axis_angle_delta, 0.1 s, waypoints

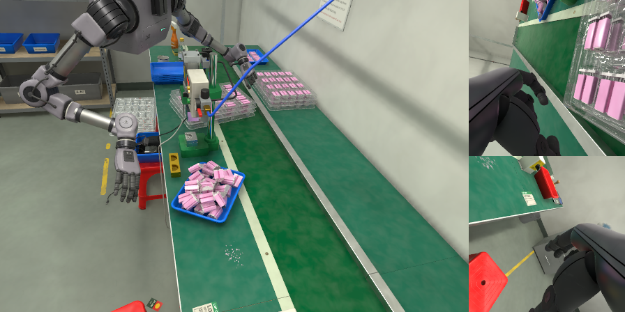R 189 -479 172, -19 -40 -90, 77 -62 12, 96, tips 15 -12 123, 26 105 124, 5 106 125, -16 106 122, -40 102 103. L 387 551 157, 51 14 -85, -29 96 -3, 28, tips 16 -17 108, 24 -76 109, 5 -43 74, -11 -40 66, -27 -38 60. Base. Camera 694 -1087 912, -17 77 -61, 96 28 8

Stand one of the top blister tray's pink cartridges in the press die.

right position: 0.0 0.0 0.0
left position: -0.7 -0.1 -0.6; rotation: -0.49 0.72 0.48 9.1; gripper: 2.9; thumb: 0.0 0.0 0.1; index: 0.1 0.0 0.0; middle: 0.0 0.0 0.1; ring: 0.0 0.0 0.1; little: 0.0 0.0 0.1
